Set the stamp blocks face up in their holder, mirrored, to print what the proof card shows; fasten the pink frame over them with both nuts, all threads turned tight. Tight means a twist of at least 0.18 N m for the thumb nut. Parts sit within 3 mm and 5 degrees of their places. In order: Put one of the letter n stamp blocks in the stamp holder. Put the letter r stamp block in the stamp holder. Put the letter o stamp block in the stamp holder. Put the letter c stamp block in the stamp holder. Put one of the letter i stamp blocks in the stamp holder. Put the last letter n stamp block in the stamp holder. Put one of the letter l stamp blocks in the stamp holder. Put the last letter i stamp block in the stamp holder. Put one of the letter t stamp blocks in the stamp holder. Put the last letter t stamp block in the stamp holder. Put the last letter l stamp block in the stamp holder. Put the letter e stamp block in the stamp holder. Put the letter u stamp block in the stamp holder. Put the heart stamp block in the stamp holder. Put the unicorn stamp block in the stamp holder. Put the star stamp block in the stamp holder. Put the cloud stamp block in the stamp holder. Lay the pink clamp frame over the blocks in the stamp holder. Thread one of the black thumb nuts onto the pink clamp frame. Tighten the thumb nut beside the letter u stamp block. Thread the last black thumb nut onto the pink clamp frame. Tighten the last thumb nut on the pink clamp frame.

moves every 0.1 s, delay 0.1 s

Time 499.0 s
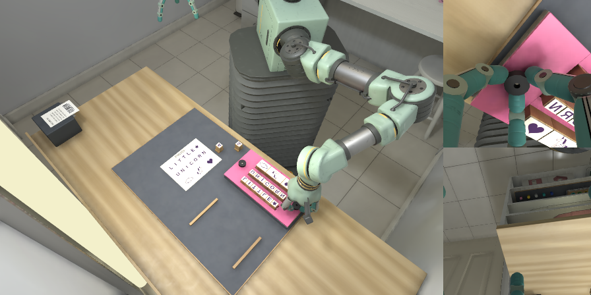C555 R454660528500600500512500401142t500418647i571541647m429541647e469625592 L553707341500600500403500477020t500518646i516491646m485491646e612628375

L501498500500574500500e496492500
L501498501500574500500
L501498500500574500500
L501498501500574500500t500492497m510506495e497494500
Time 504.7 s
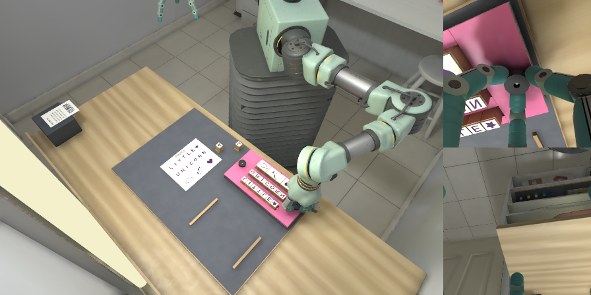C555 R454660528500600500512500401142t500418647i571541647m429541647e469625592 L553706340500600500568500426020t500518646i515491646m484491647e614637374

L501498502500573500500
L501498502500574500500e496489500
L501498502500574500500
L501498501500574500500
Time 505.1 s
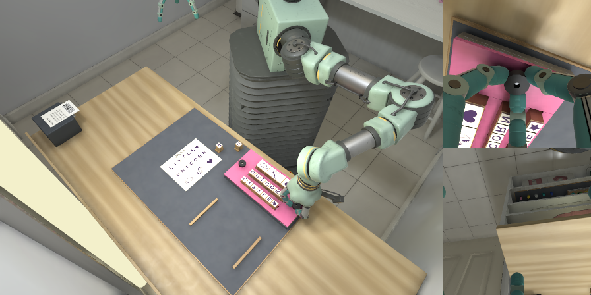C555 R454660528500600500512500401142t500418647i571541647m429541647e469625592 L553706341500600500491500400020t500518646i515491646m484492647e613633375

L501498501500574500500e496490500
L501498501500574500500
L501498501500574500500
L501498501500574500500i490508495m513503494e496491500
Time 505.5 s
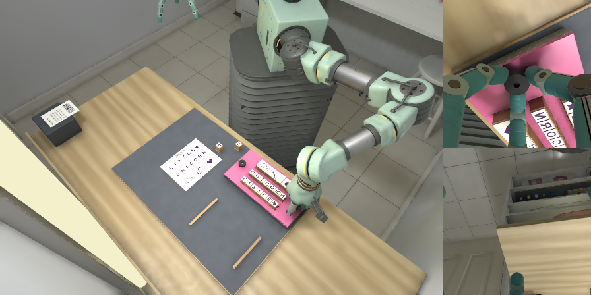C555 R454660528500600500512500401142t500418647i571541647m429541647e469625592 L553706341500600500420500440020t500518646i515491646m484492647e612629375

L501498501500574500500
L501498501500574500500
L501498501500574500500e496492500
L501498500500574500500
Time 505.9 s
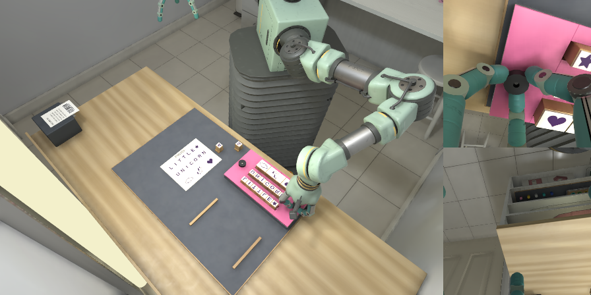C555 R454660528500600500512500401142t500418647i571541647m429541647e469625592 L553706341500600500402500518020t500518646i516491646m485491646e611626375

L501498500500574500500
L501498500500574500500e496494500
L501498500500574500500
L501498500500574500500
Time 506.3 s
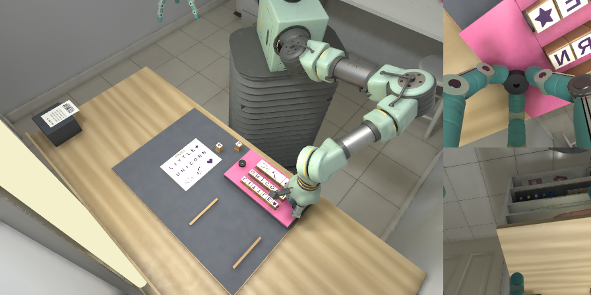C555 R454660528500600500512500401142t500418647i571541647m429541647e469625592 L553706341501600500447500585020t500518646i516491646m485491646e610624375

L501498501500574500500e497495500
L500498501500574500500
L500498501500561501500
L500498501500539500500
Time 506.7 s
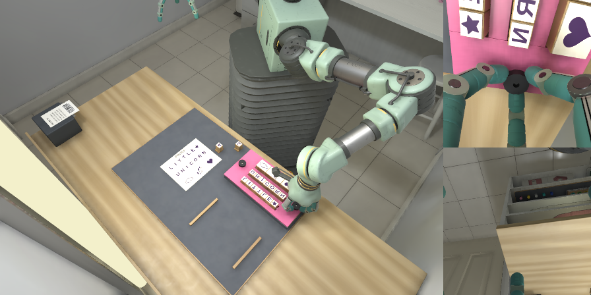C555 R454660528500600500512500401142t500418647i571541647m429541647e469625592 L553707341501600500527500596020t500518646i516491646m485491646e609622376

L500497501500518500500
L500497501500506500500i488507494
hold
hold
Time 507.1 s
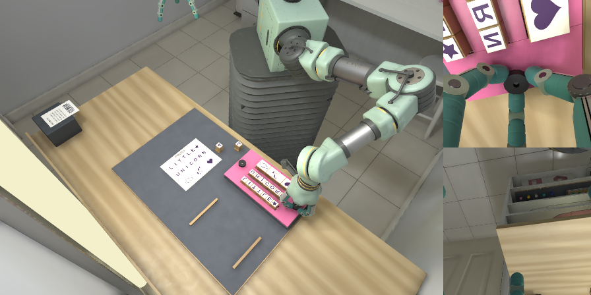C555 R454660528500600500512500401142t500418647i571541647m429541647e469625592 L553706341500600500550500587020t500518646i516491646m485491646e609621376

Lm511505494
Lt500494497i491505496m509504496
L500497501500498500500t500498499i497502499m503501499
L500497501500492500500t500501500i501500500m500499500
L500496501500472500500t500502500i502499500m499499500e501503499
L501495501500449500500t500503500i503498500m498498500e502505499
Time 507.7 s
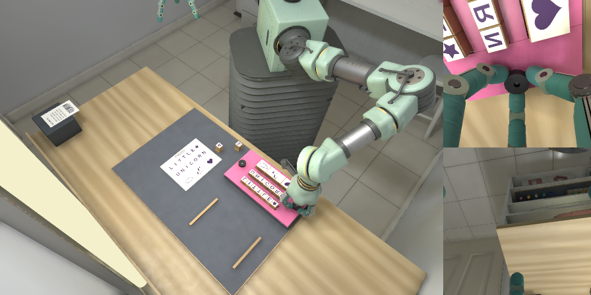C555 R454660528500600500512500401142t500418647i571541647m429541647e469625592 L553706341500600500546500589023t500520647i517491647m483490647e609621376

L501495501500432500500e503506499
L501497501500425500500t500501500e503507499
L501498501500423500500m499500500
L501499501500422500500
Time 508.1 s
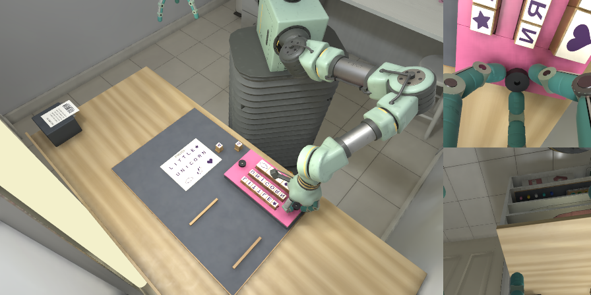C555 R454660528500600500512500401142t500418647i571541647m429541647e469625592 L553705341500600501475500597028t500522647i519489647m482489647e610623376

L501498501500422500500m499500500e502507499
L501498501500422500500t500501500
L501498501500422500500e503510498
L501498501500422500500
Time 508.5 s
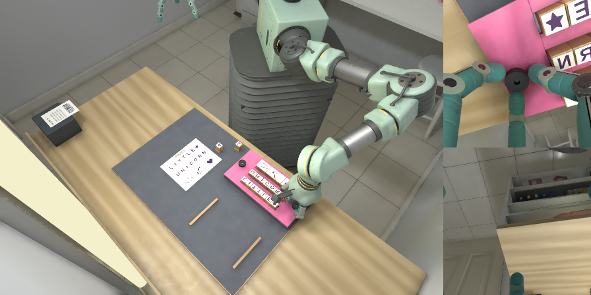C555 R454660528500600500512500401142t500418647i571541647m429541647e469625592 L553705341500600501410500543028t500522647i519489647m481489647e611625376

L501499501500422500500
L501499501500422500500e502510498
L501499501500422500500
L501498501500421500500e503513498
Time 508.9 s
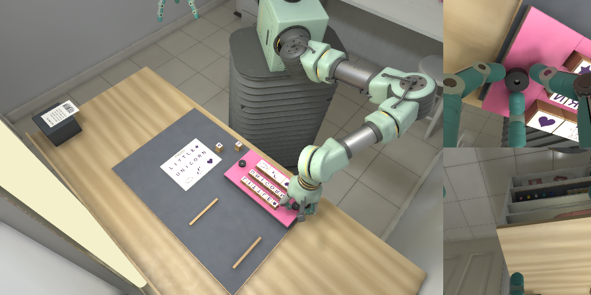C555 R454660528500600500512500401142t500418647i571541647m429541647e469625592 L553705341500600500409500458029t500523647i519489647m481489647e612628375

L501498501500421500500
L500498501500422500500e501513497
L500499501500422499500
L500499501500422500500e501514497
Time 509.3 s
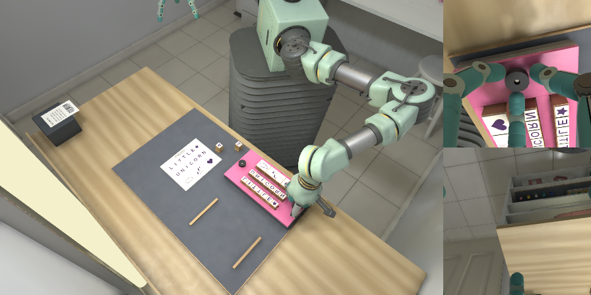C555 R454660528500600500512500401142t500418647i571541647m429541647e469625592 L553705340500600500475500403029t500523647i519489647m481489647e613632375

L501499501500422500500
L501498502500422500500e503516498
L501498501500422500500
L501498502500422500500
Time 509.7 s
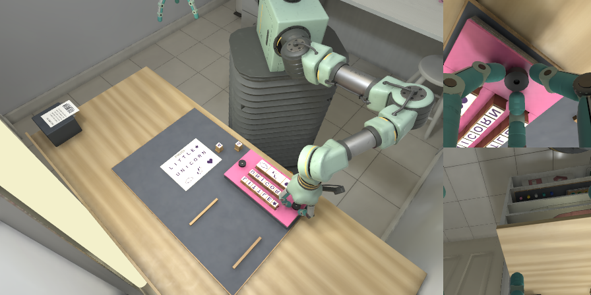C555 R454660528500600500512500401142t500418647i571541647m429541647e469625592 L553705341500600500559500419029t500523647i519489647m481489647e614637375

L501499501500422500500e500516497
L501499501500422500500
L500499501500422500500
L501500501500425500500t500496500i496502500m504503500e501519498
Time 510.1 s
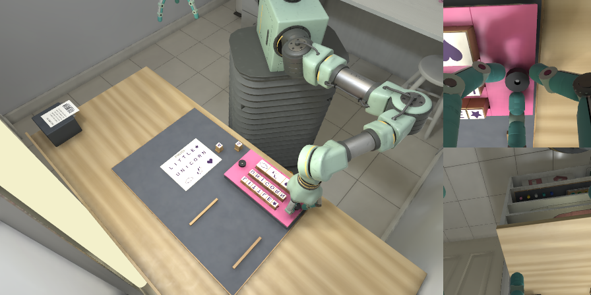C555 R454660528500600500512500401142t500418647i571541647m429541647e469625592 L553705341500600500600500494029t500523647i519489647m481489647e615642374

L501501501500440500500t500495500i495503500m505503500
L501501501500460500500t500495500i495503500m505503500
Lt500499500i497501500m501501500
L501500501500498500500t500497498i495501497m505504497
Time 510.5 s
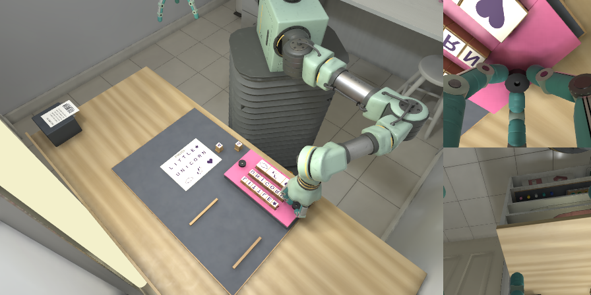C555 R454660528500600500512500401142t500418647i571541647m429541647e469625592 L553706341500600500584500555022t500519647i517492647m484490648e615646374

L501500501500523500500t500494497i490503495m509507495
L501500501500547500500
L501499501500564500500i492503497m509505496e498487500
L501498501500571500500i492504496m510505495
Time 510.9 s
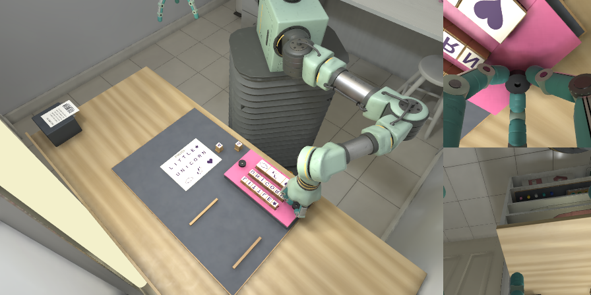C555 R454660528500600500512500401142t500418647i571541647m429541647e469625592 L553706341501600500595499530020t500519646i515491646m484492647e615643374

L501498500500573501500t500493497m511505495
L501499500500574500500i491504496
L501499500500574500500t500492497i490505495m512506494e496486500
L500499501500574500500i489505495
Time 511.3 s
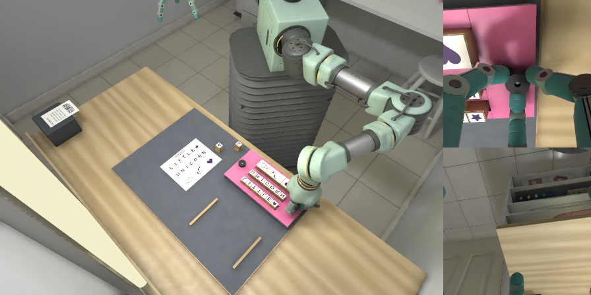C555 R454660528500600500512500401142t500418647i571541647m429541647e469625592 L553706341500600500587500451020t500518646i515491646m484491647e614637374

L500498501500574500500
L500498501500574501500m512507494e497488501
L500498501500574501500
L500498501500574501500
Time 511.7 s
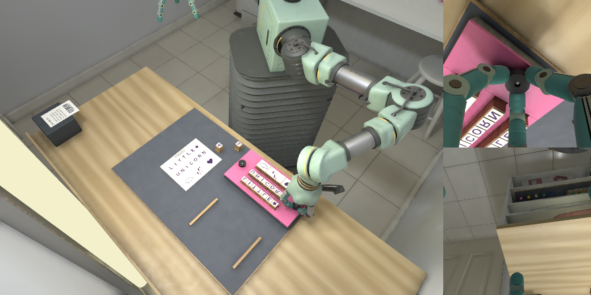C555 R454660528500600500512500401142t500418647i571541647m429541647e469625592 L553706341500600500522500403020t500518646i515492646m484491647e613633375

L500498501500574500500e496489500
L500498501499574500500
L500498501499574500500
L500498502500574500500e496491500
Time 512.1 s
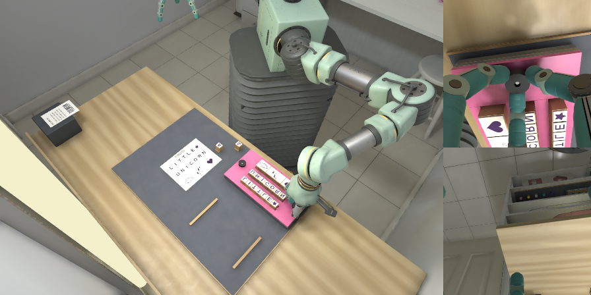C555 R454660528500600500512500401142t500418647i571541647m429541647e469625592 L553706340500600500443500418020t500518646i515492646m484491647e612629375

L500498502500574500500
L501498502500574500500
L501498502500574500500e496493500
L501498502500574500500
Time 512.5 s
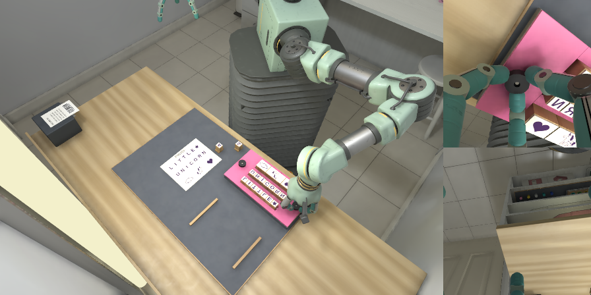C555 R454660528500600500512500401142t500418647i571541647m429541647e469625592 L553706340500600500401500487020t500518646i515491646m484491647e611626375

L501498502500574500500
L501498502500574500500e497494500
L501498501500574500500
L501498501500574500500
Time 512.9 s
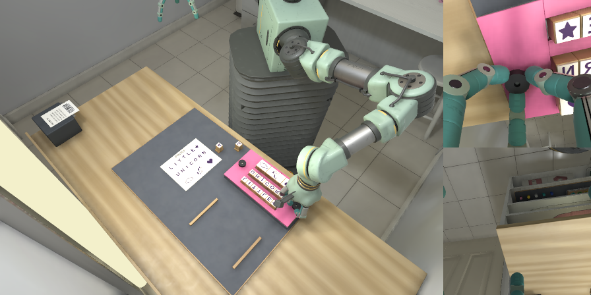C555 R454660528500600500512500401142t500418647i571541647m429541647e469625592 L553706341500600500424500565020t500518646i515491646m484491647e610624375

L501498501500574500500e496495499
L501498501500574500500
L501498501500574500500
L501498501500570500500e497496500
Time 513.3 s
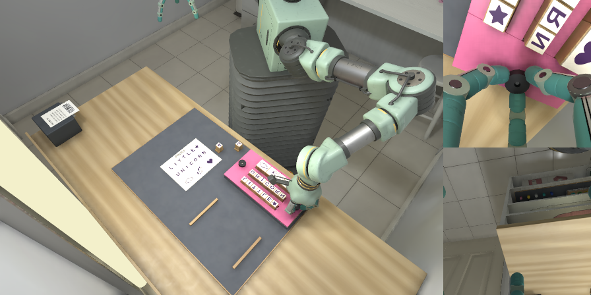C555 R454660528500600500512500401142t500418647i571541647m429541647e469625592 L553706341500600500497500600020t500518646i515491646m484491647e609622376

L501498501500551500500
hold
hold
hold
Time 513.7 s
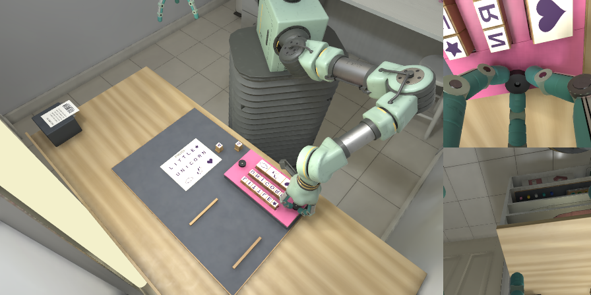C555 R454660528500600500512500401142t500418647i571541647m429541647e469625592 L553706341500600500549500587020t500518646i515491646m484491647e609621376

hold
Lm513506493
Lt500496498i495502498m507503497
L501497501500498500500t500501500i499500500m500501500
